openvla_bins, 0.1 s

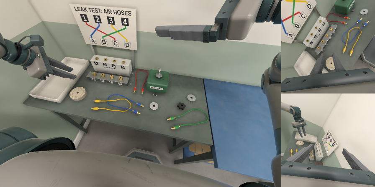R 89 -215 278, -69 -38 62, 54 -84 9, 128. L -336 -99 518, 23 13 96, 51 83 -23, 34. Camera 1397, 0 -58 -82

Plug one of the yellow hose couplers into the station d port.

128 128 128 128 128 128 255 138 136 134 119 121 145 69
